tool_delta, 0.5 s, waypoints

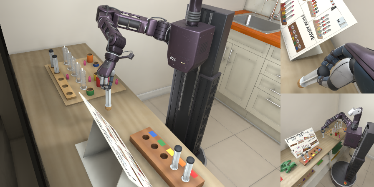R -110 571 885, 0 100 0, -45 0 -89, 20, tips 13 22 104, 20 55 105, 5 56 105, -9 35 47, -18 35 43. Base. Camera 765, 3 56 83, 100 -6 0

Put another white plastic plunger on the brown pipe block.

R689563506499500498485t501516495i499492498m500491497r500500500l501499501 B500500500
